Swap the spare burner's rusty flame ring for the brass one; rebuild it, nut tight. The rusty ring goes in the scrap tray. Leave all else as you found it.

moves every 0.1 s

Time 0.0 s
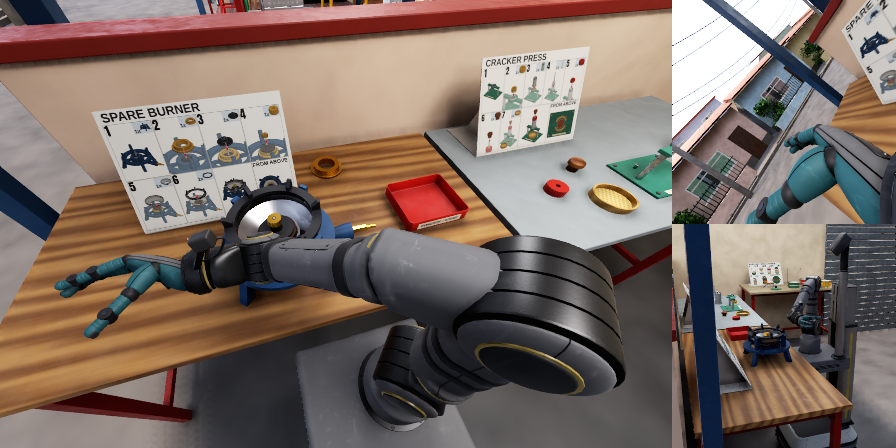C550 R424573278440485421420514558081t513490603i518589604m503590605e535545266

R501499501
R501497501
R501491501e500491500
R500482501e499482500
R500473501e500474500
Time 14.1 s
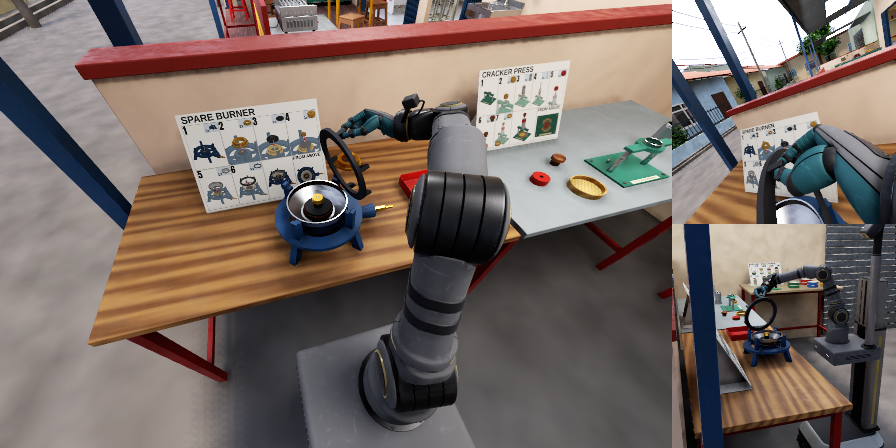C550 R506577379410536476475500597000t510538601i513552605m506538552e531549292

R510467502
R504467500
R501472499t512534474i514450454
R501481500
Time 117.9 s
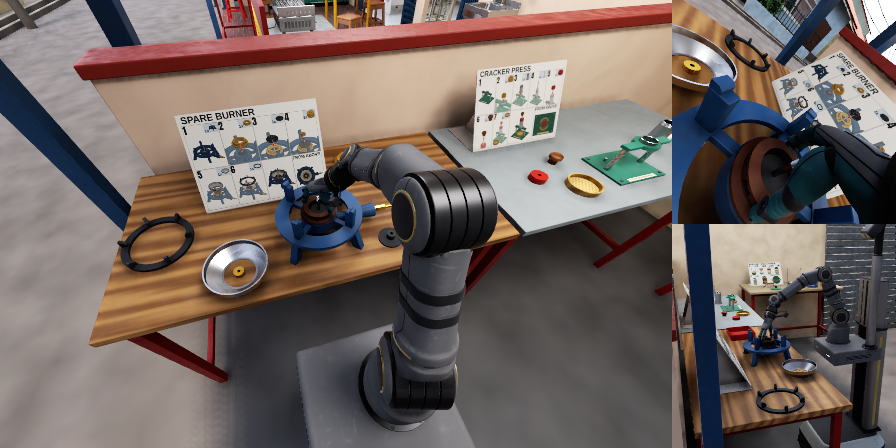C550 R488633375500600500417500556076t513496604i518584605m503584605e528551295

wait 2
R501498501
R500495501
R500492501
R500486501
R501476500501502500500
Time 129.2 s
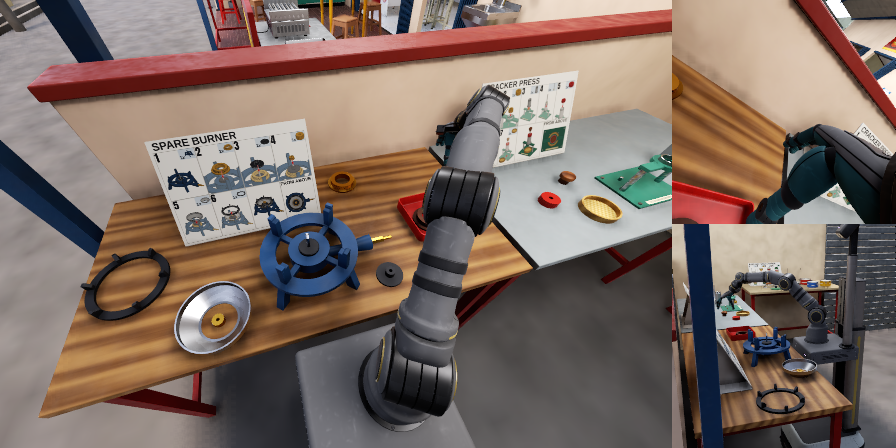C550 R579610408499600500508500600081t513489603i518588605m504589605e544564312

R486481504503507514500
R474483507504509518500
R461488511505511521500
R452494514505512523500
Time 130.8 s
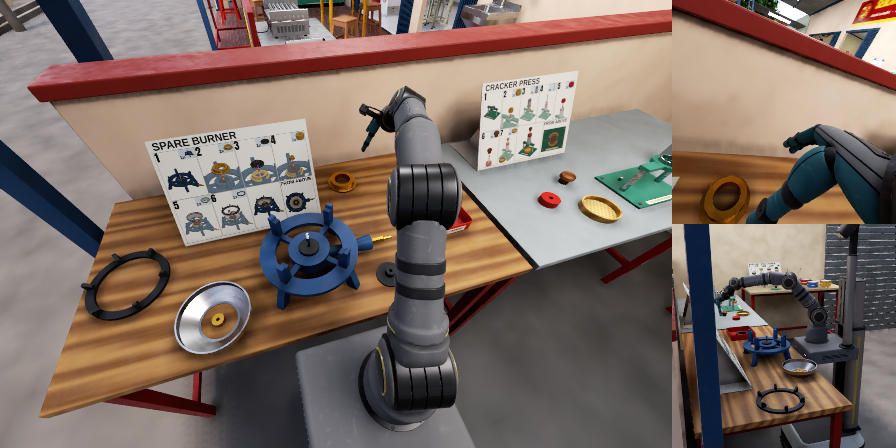C550 R522607421461591513524497597081t513489603i518588605m504589605e528561311

R451544513498483479500
R461554514498483479500
R472563515497483480500
R482567515498484481500
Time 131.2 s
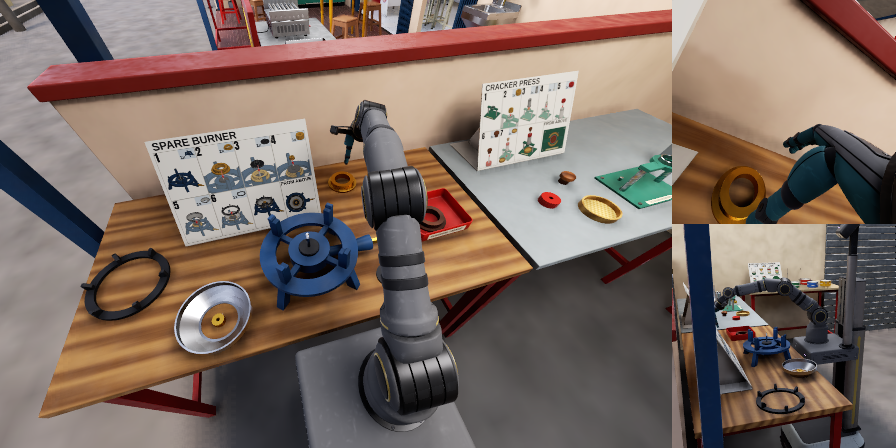C550 R509623424481598504505496600081t513489603i518588605m504589605e521569318

R490563514498486484500
R494556512499489487500
R496543509499491490500
R498532507499494492500
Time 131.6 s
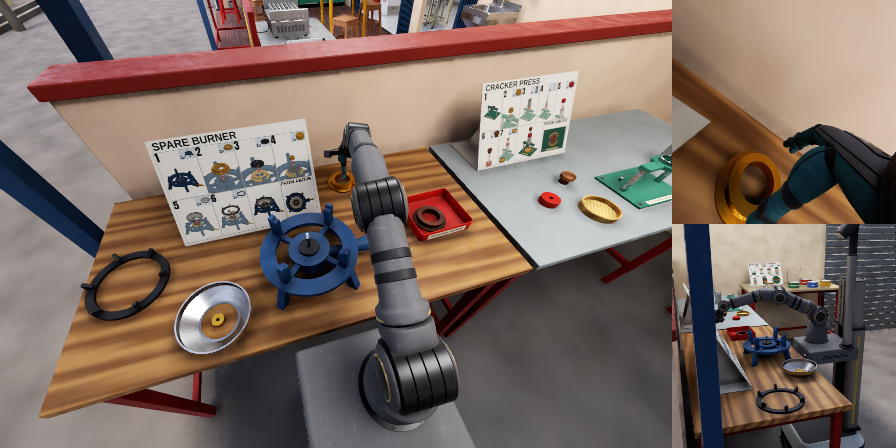C550 R507641428496600501491499600081t513489603i518588605m504589605e519580325

R499519504
hold
hold
hold
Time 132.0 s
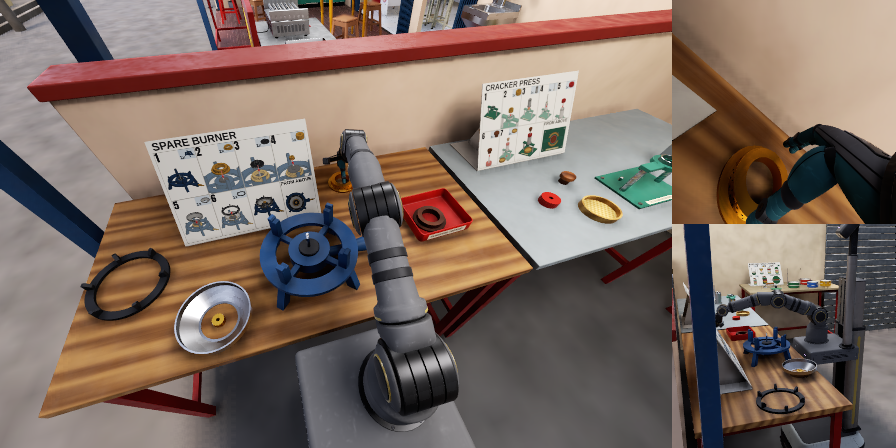C550 R506646429500600500488500599081t513489603i518588605m504589605e518584327

hold
R501509499
R501517498
R501522498
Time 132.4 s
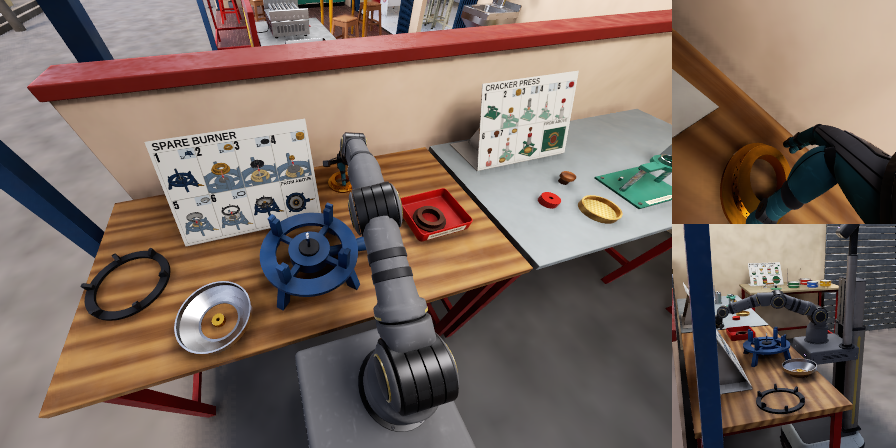C550 R506649429500600500488500599081t513489603i518588605m504589605e518584327

R501520499
R501514499
hold
hold
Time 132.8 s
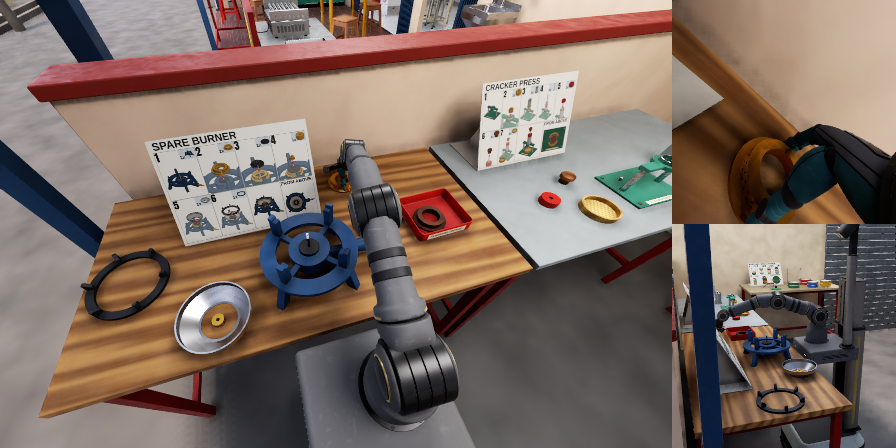C550 R507653429500600500488500599081t513489603i518588604m504589605e518586328

hold
Ri500501500
hold
R500500500t500503501m500498500
Rt500505501m500495500
hold
Rm500495500
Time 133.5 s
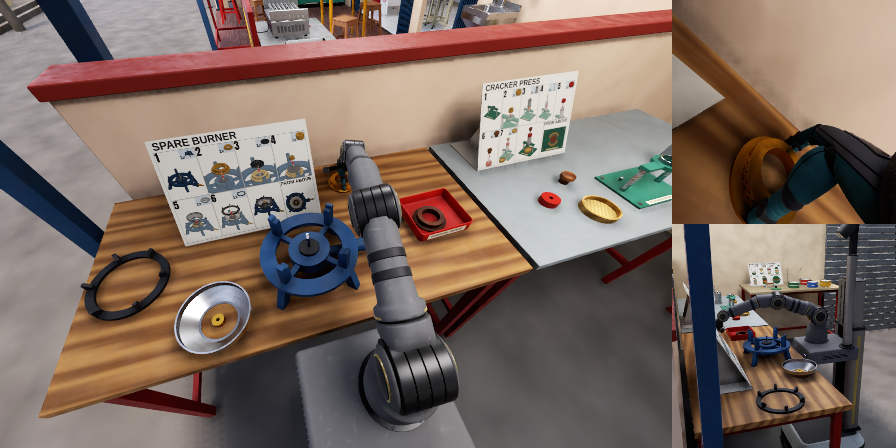C550 R507653429500600500488500599081t513493604i518590604m504586605e518586328

Rt500509502i499492502m500498500
Rt501527503i499481504m500492501
Rt502543499i499472503m500486500
Rt502548497i499470503m500484500
Rt502547495i499470502m500483499
hold
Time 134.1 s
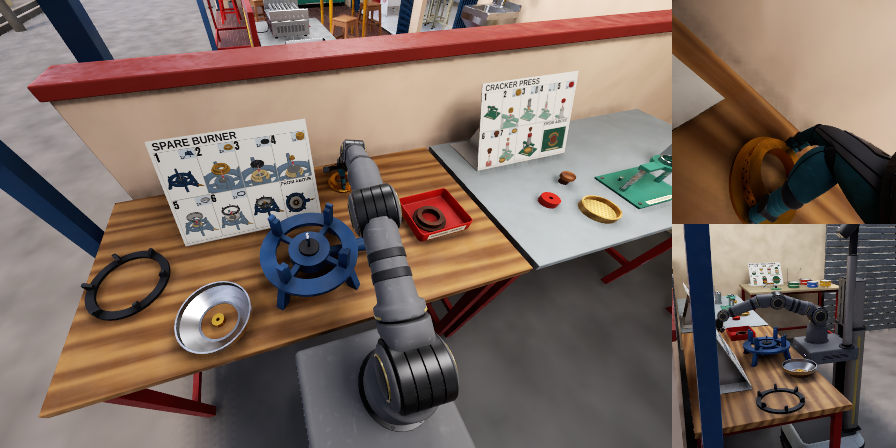C550 R507653429500600500488500599077t513496605i517586605m504585605e518586328

hold
R501498501
R500495501
R500491500
R500485500
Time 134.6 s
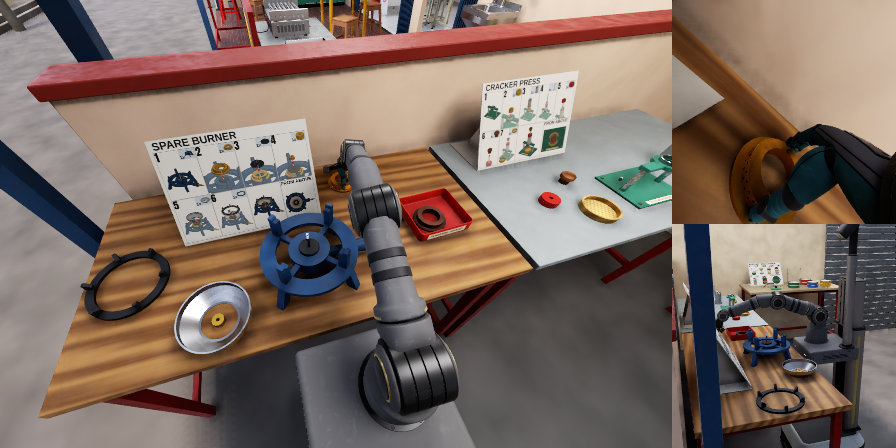C550 R507653429500600500488500599077t513496605i517586605m504585605e518586327

R501472499
R501460497
R502444492
R503434485
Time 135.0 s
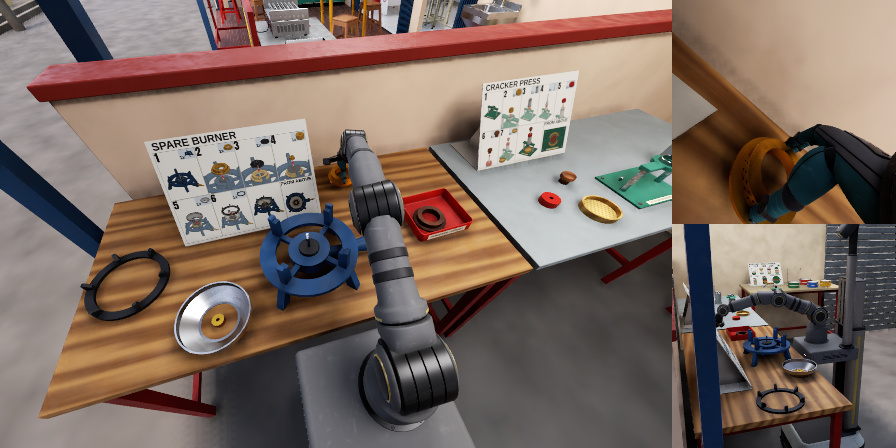C550 R507643428500600500488500599077t513496605i517586605m504585605e518581325

R503428480
R504428476
R504434477
R504443480
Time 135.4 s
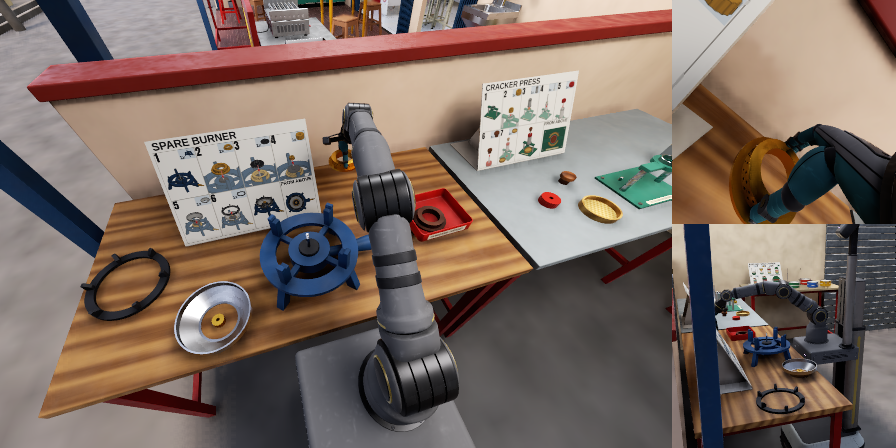C550 R508622422500600500488500599077t513496605i517586605m504585605e519570318

R503456485
R502468489
R501480493
R501488496
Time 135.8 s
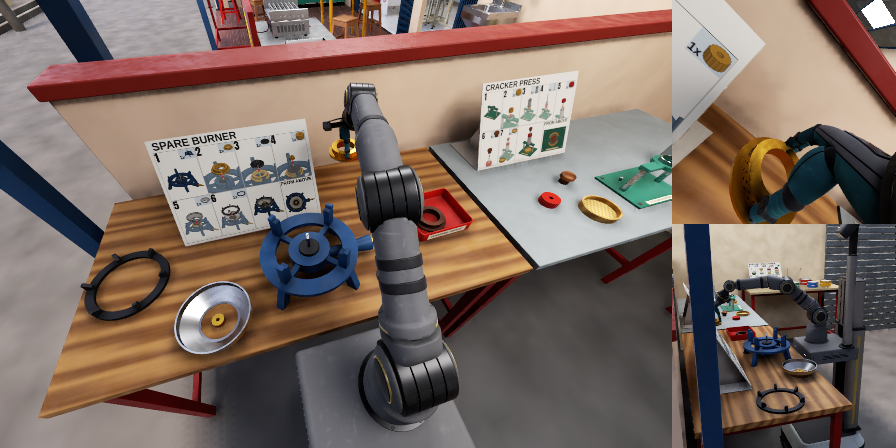C550 R508611418500600500488500599077t513496605i517586605m504585605e519565314

hold
hold
hold
B499500500
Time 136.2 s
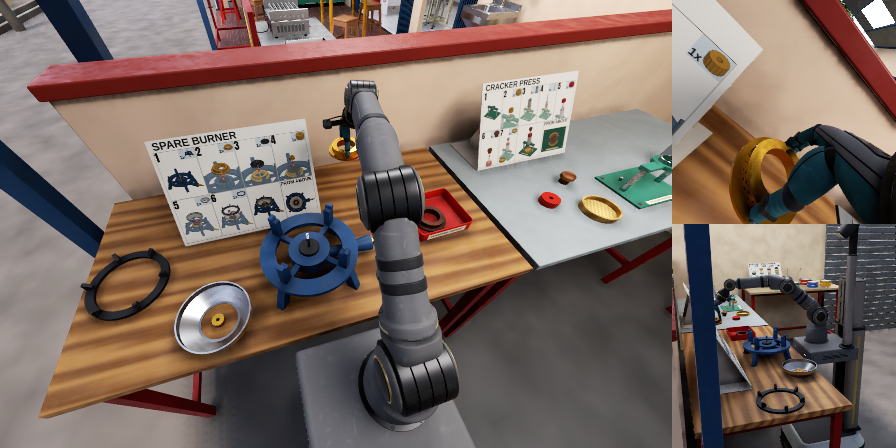C550 R508610418500600500488500599077t513496605i517586605m504585605e520565314

B492504500
B479510501
B464516501
B454519502
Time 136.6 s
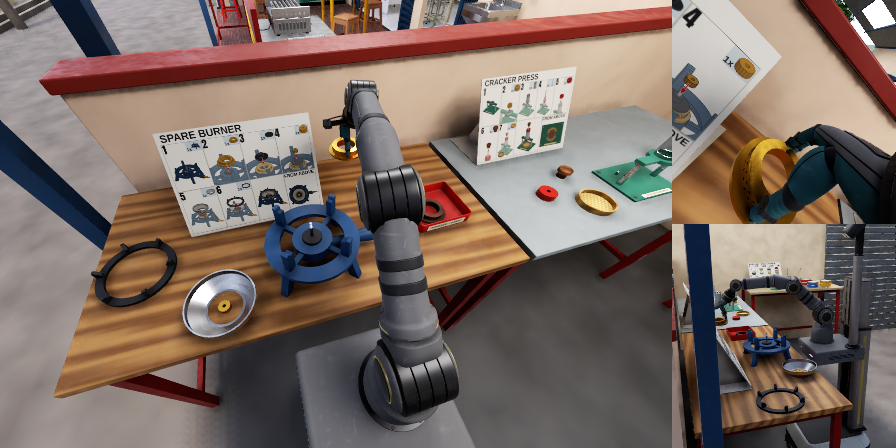C550 R508610417500600500488500599077t512496605i517586605m503585605e520565316

B451521502
B454520502
Rt501546495i500471502m500483500 B462516501
B475511501
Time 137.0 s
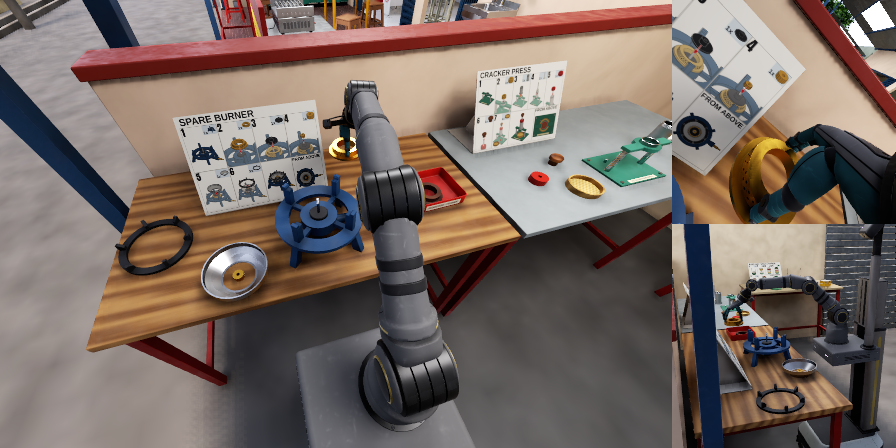C550 R508610418500600500488500599077t512496605i518586605m504585605e520565316

hold
hold
hold
hold
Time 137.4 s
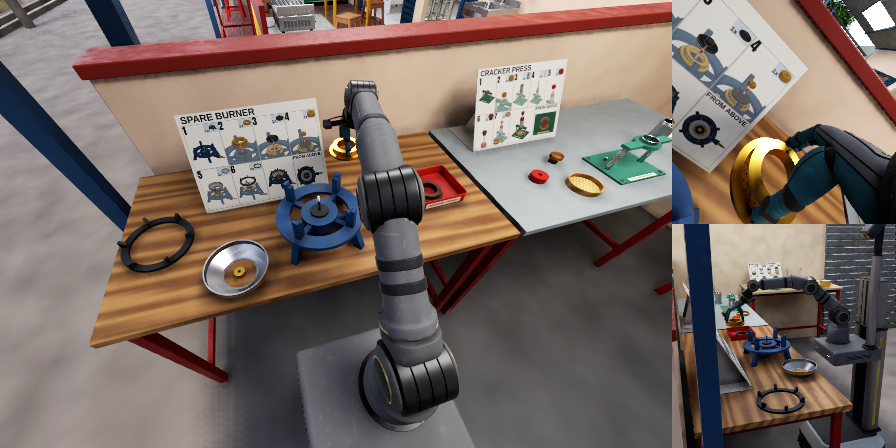C550 R508610418500600500488500599077t511496605i518586605m504585606e519565314

Rt504545496
hold
hold
R500489497500496500500
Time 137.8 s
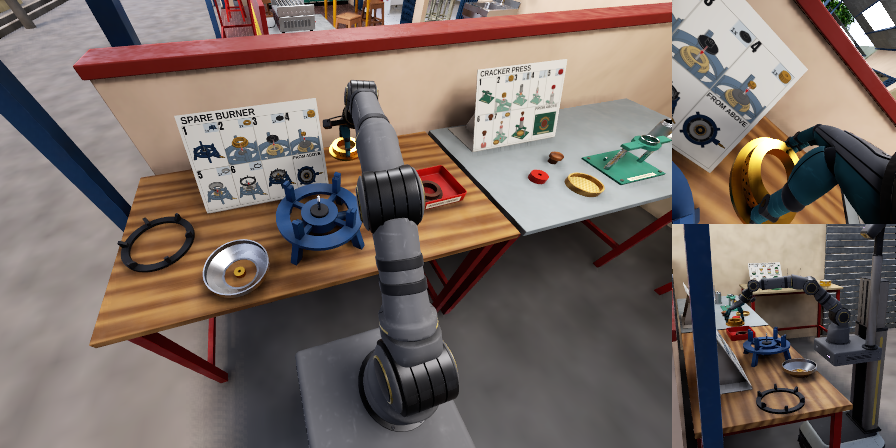C550 R508610418500600500488500599077t511496605i518586605m504585606e520565314

R498482493500492500500
R493478482500486500500
R487480470500481500500t504546496
R481486456500477500500
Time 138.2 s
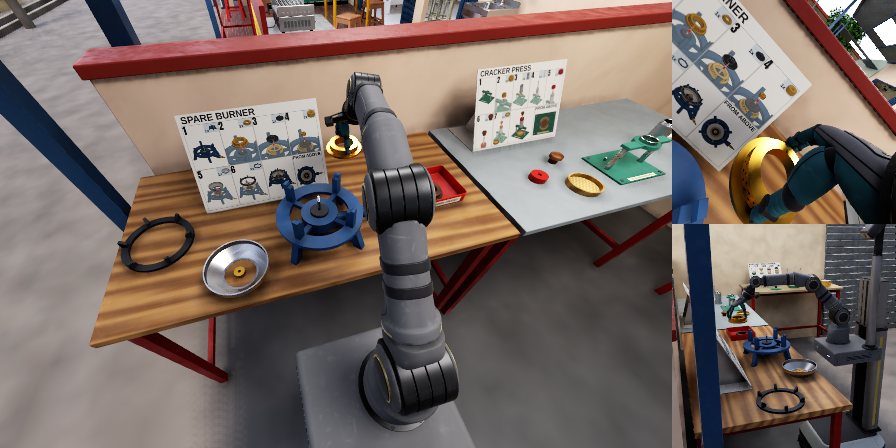C550 R506605412500600500473500596077t512496605i518586605m504585606e521562311

R477491446500475500500
R474494440500475500500
R473497438500474500500
R473498438500474500500
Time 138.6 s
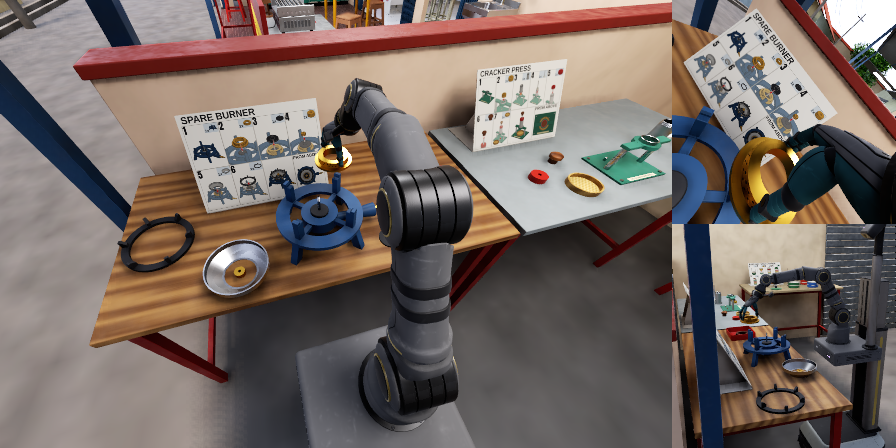C550 R498604395500600500449500586077t513496605i518586605m504585606e524552298

R474501440499474500500
R477507447499475500500
R481514456499476500500
R486521469499478500500
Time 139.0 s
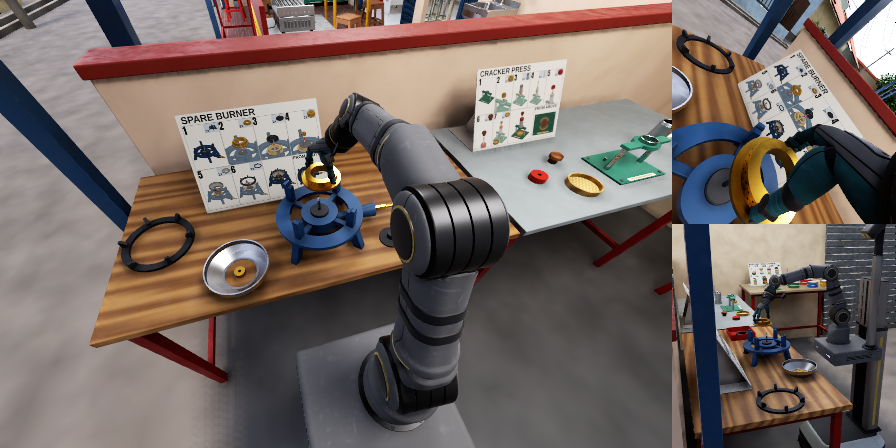C550 R490607379501600500428500569077t513496605i518586605m504585606e526548287

R492525480499481500500
R496523489499486501500
R498519494500490501500
R499511497
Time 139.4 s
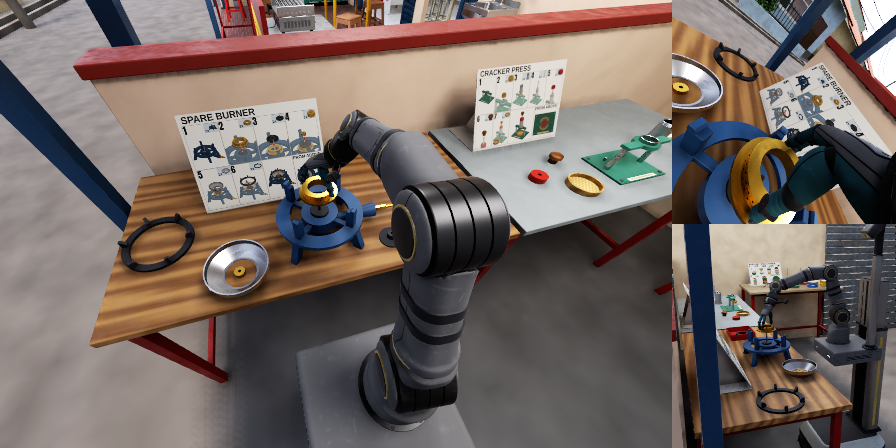C550 R489614375500600500418500557077t513496605i518586605m504585606e527548288

R500505499500497500500
hold
hold
hold
R501510500
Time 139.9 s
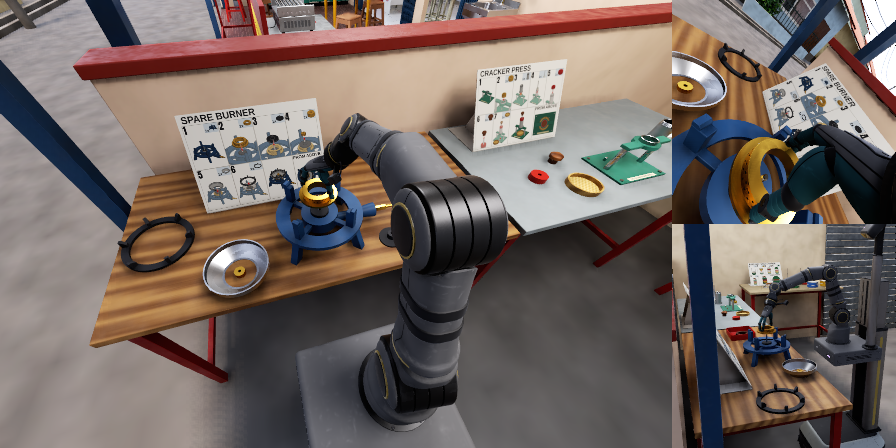C550 R489615375500600500417500556077t513496605i518586605m504585606e527548288

R501521500
R501532500
R501534500
R501530500
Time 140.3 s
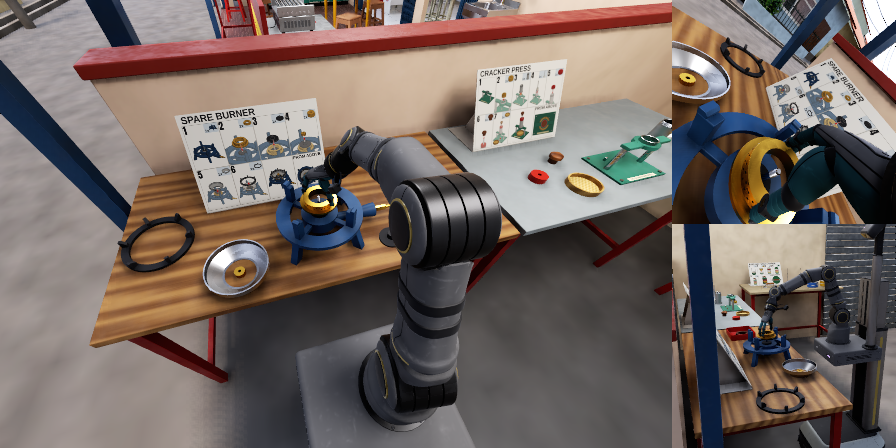C550 R489624375500600500417500556077t513496605i518586605m504585606e527549291

R501524500
R500518499
R500513500
R500508500
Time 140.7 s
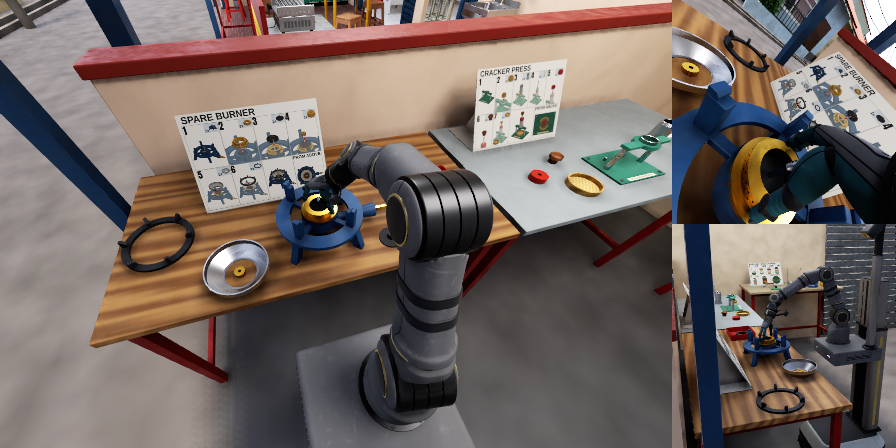C550 R489631375500600500417500556077t513496605i518586605m504585606e526550294

R501504500t504546495i499472502m499482500
hold
hold
hold
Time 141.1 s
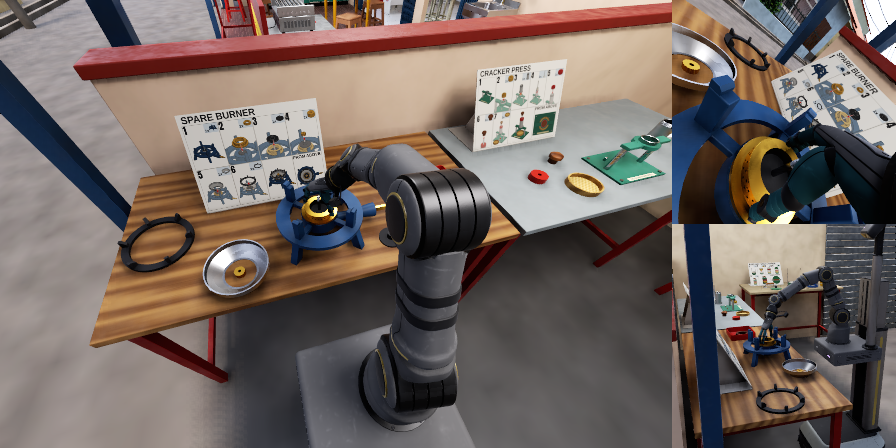C550 R489632375500600500417500556077t514496605i518586605m503585606e526550294

hold
R500500500t501534499i499479503m500487500
Rt500512502i500493502m500496501
Rt499500500i500501500m500501500
Rt500499500m500501500
Rt500499500i500501500m500502500
R501500500t500499500i500501500
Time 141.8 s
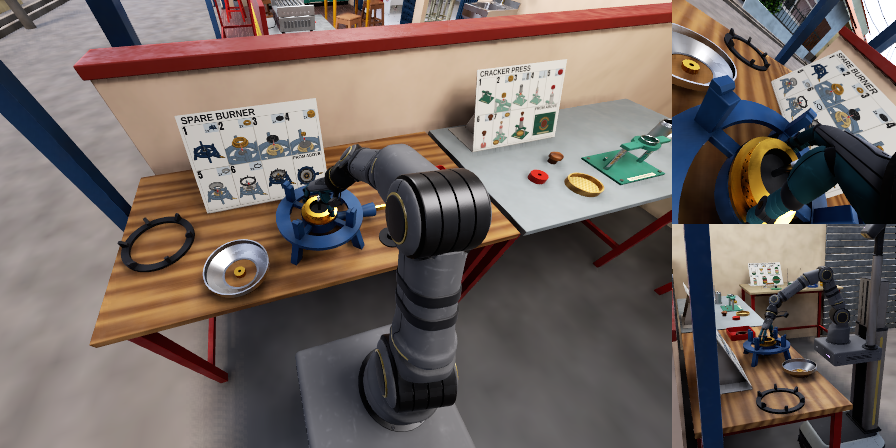C550 R489633375500600500417500556081t514492604i517590604m503588606e526550294

Rt500499500
Rt500499500
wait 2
R500498500i501500500
R500490500
R500482500
R501478501t500499499
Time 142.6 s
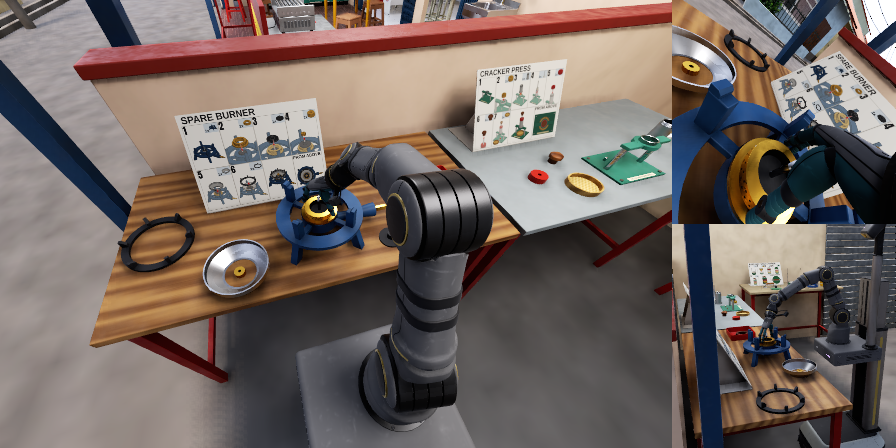C550 R489630375500600500417500556081t514491604i518590604m503588606e526550293

R501480501t499498499m500501499
R501485501i500499500
Rm501502499
hold
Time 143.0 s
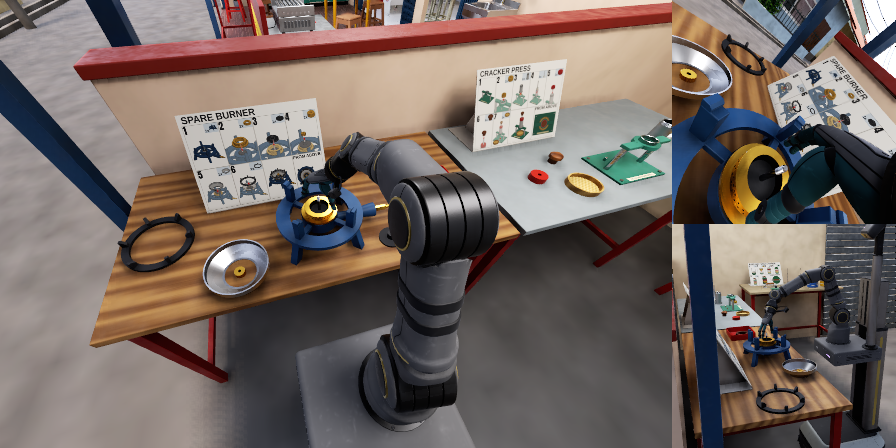C550 R489625375500600500417500556081t513490603i518589604m503589605e527549292

R500499500t499500500
hold
hold
R501495500499503502500t500507501i500495501m500497500
R502489500497507505500t500513501i500487501m500491500
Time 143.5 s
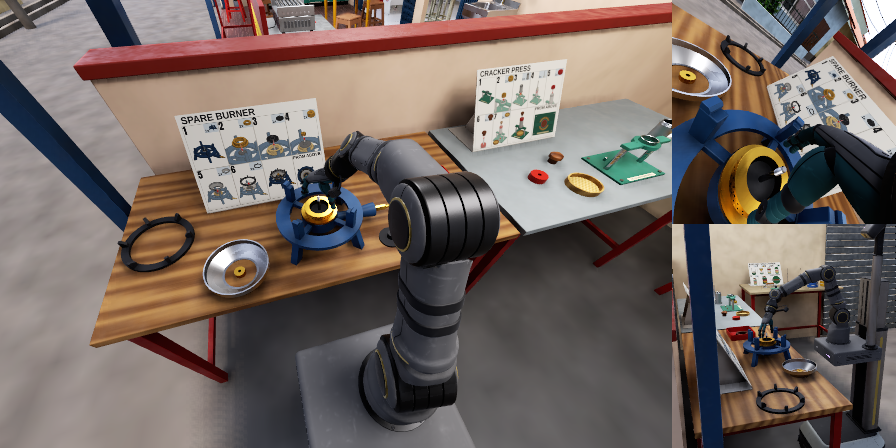C550 R489624375499600500418500557081t513493604i518586604m504588605e527549291

R505483501495512508500t500516501i500484501m500487500
R507479501494517511500t500514500i500486500m500487500
R511478500493520512500t500512500i500488500m500488500
R515480499492521513500t500507500i500494500m500488500
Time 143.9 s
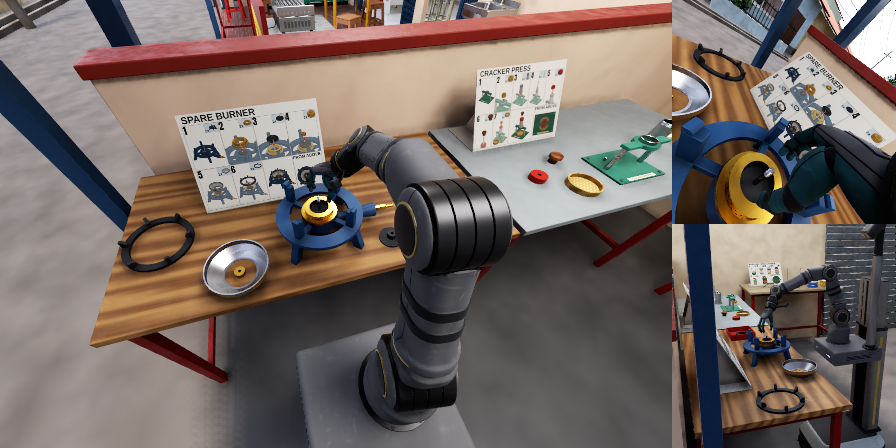C550 R491618375488599494429495571048t513510604i518568605m504572605e528548288

R519482498491521514500t500505500i500496500m500495500
R523486498491521514500m500495500
R527490497491521514500t501509500i500494500m500499500
R530494496492522514500t500501500i500499500m500498500
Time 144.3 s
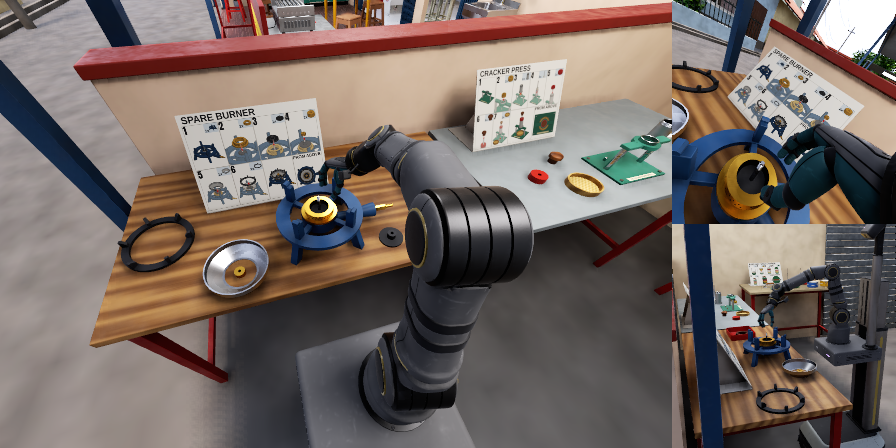C550 R497614373472595490448493585037t513516604i518564605m504567605e529547284

R533497495492522514500t500499500
R535499495492522514500
R536500495491521514500
R537501495492521513500
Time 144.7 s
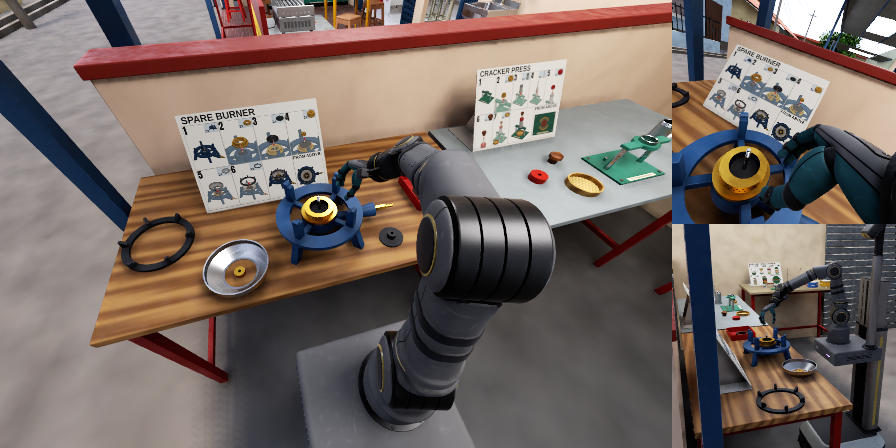C550 R508613372453588491473495596040t513513604i518565605m504566605e531546279

R537501494492518512500
R538501494494514509500
R538501494498504503500
R539503494503493497500
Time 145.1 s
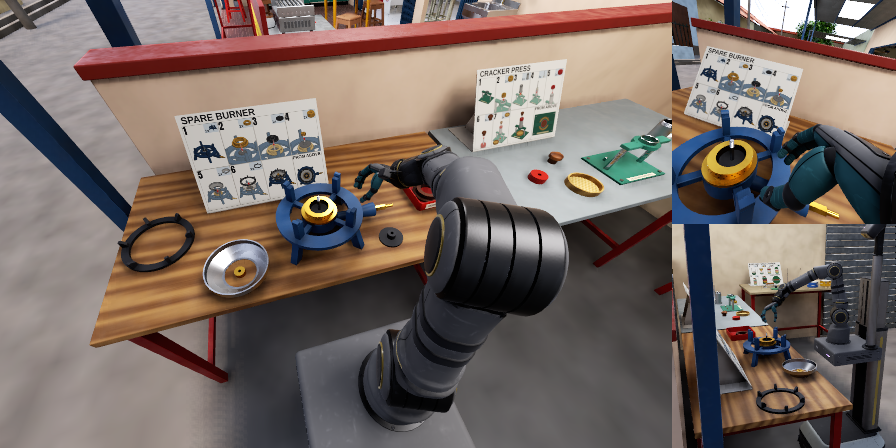C550 R518614370447584492483498598040t513513604i518565605m504566605e532546278

R539505495506484492500
R537508495507479489500
R534511495508478488500
R531514496508477488500
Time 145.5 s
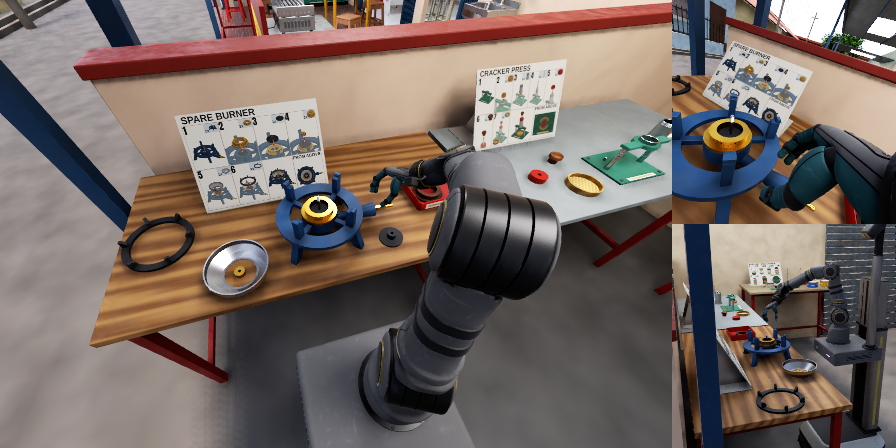C550 R530616368458590489462493592040t513513604i518565605m504566605e534547282

R528517496508477488500
R525521496508477488500
R521524497508478488500
R518527497509478488500
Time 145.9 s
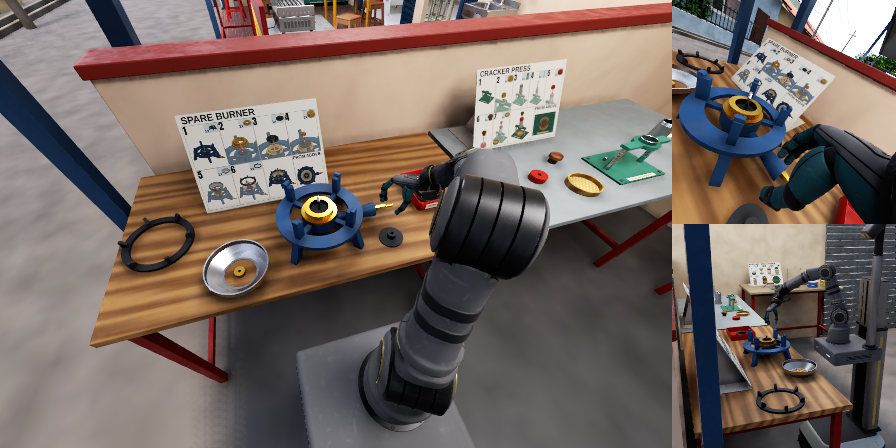C550 R538623367473596489440492580040t513513604i518565605m504566605e536548288

R514530498509478488500
R511533498509477487500
R508536498508478488500
R505538498508478488500
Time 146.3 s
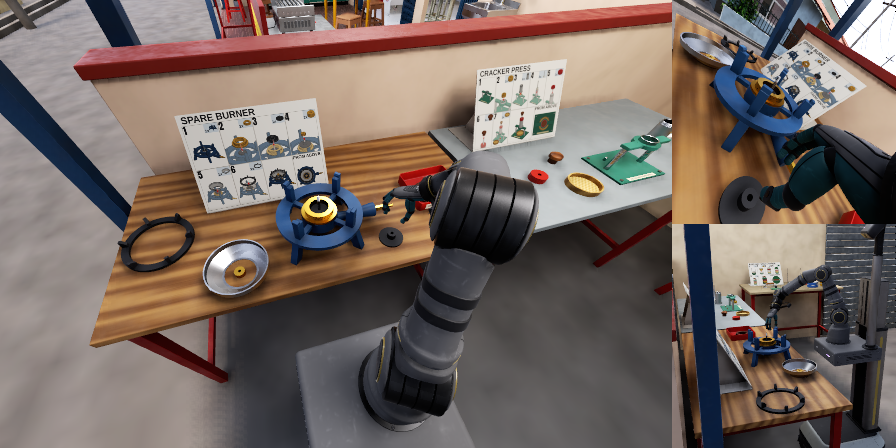C550 R542633366488599494422494563040t513513604i518565605m504566605e538551294

R503536499507481489500
R501532499506483491500
R500526499505487493500
R500519500503491495500
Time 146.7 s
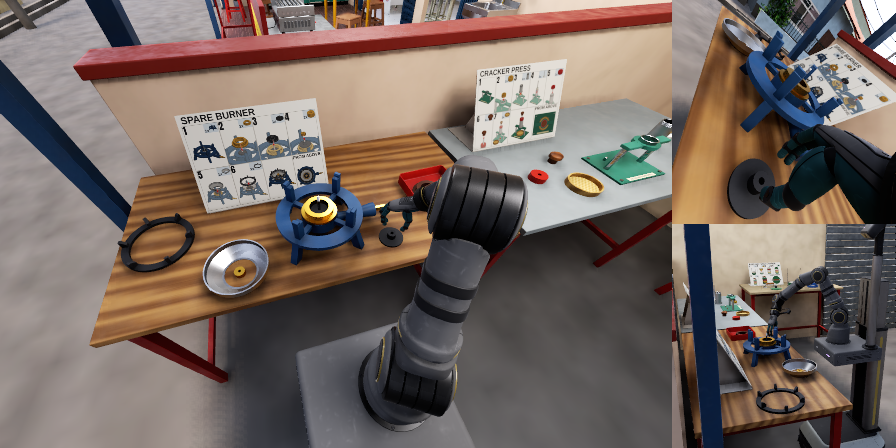C550 R543643366498600499412499547040t513513604i518565605m504566605e539553298

R500511500502495497500
R500505500
hold
hold
hold
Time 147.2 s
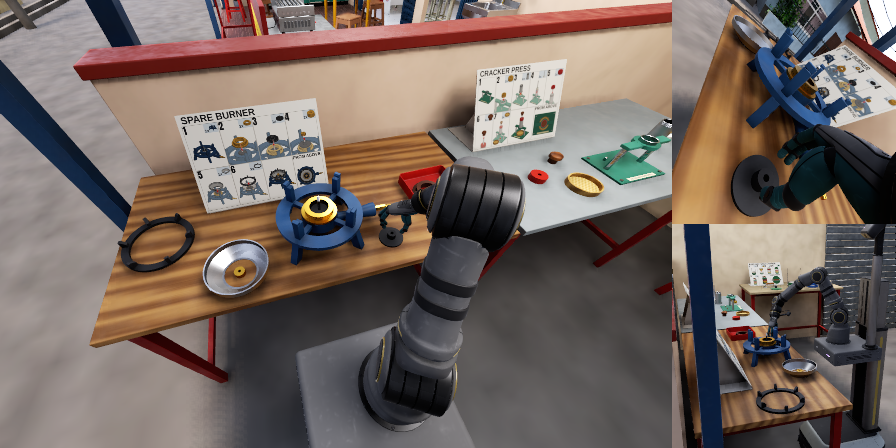C550 R543645366500600500411500545040t513513604i518565605m504566605e540553299

R501509501
R501518501
R501523500
R501521500
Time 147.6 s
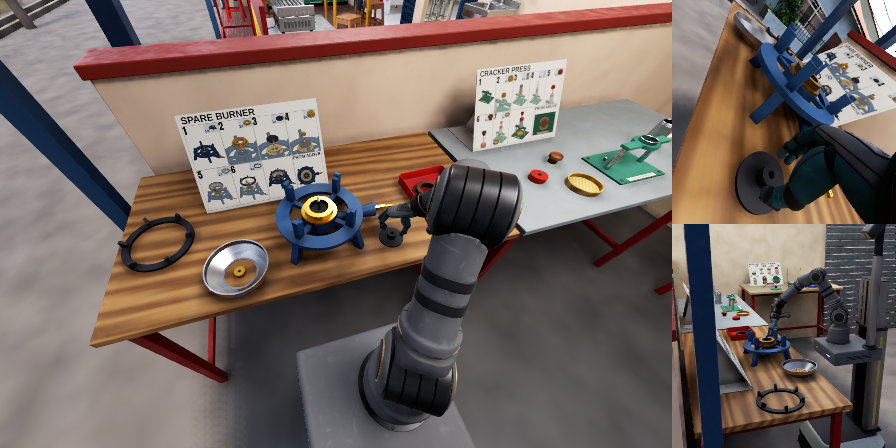C550 R543649366500600500411500545040t513513604i518565605m504566605e540555301

hold
R500507500
hold
hold
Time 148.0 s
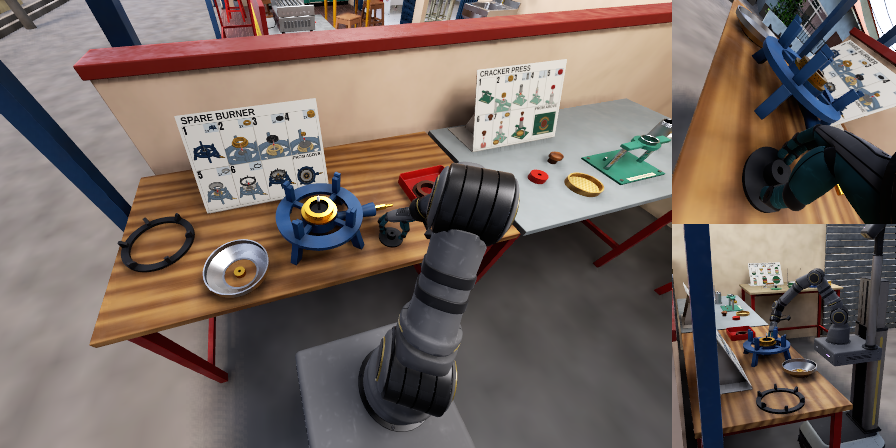C550 R543653366500600500411500545040t513513604i518565605m504566605e541556303

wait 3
Rt500503500i500498500m500498500
Rt500505500i500495500m500495500
hold
Rt500504500i500496500m500495500
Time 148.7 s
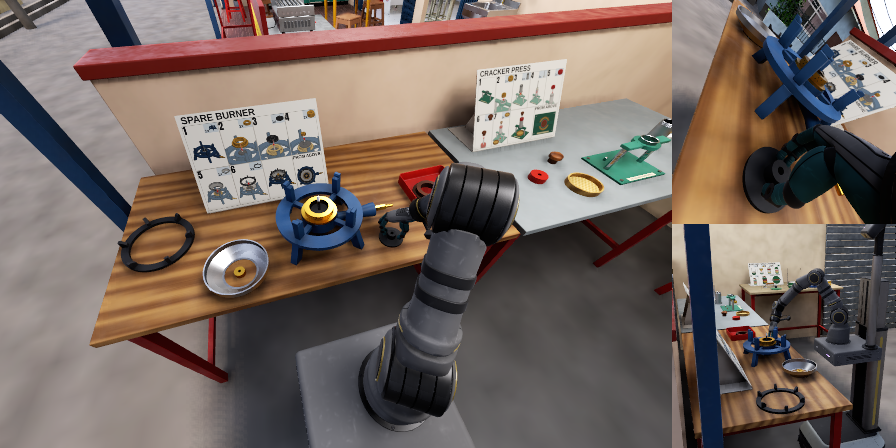C550 R543653366500600500411500545031t513517604i518561605m504562605e541556303

Rt500504500i500496500m500495500
Ri500496500m500495500
Rt500504500i500496500m500495500
Rt500504500i500496500m500495500
Rt500504500i499500500m500498500
